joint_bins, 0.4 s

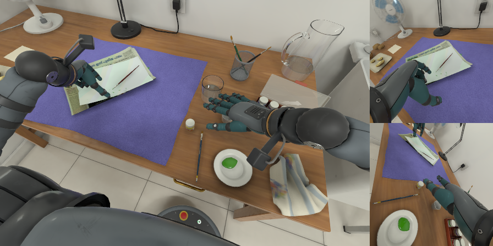R joints 77 50 -84 132 58 -57 33, 369 -28 874, 7 5 -100, 59 80 8, 48, tips 68 88 87, 34 146 93, 6 156 99, -23 148 93, -49 124 82. L joints -20 61 31 123 45 -80 71, 401 404 882, 26 -23 -94, -64 -77 1, 50, tips 15 -3 124, 15 -91 125, 7 -44 74, -10 -40 66, -21 -39 59. Torso joints 653. Camera 118 24 1280, 50 17 -85, 32 -95 0

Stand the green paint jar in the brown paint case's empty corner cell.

done
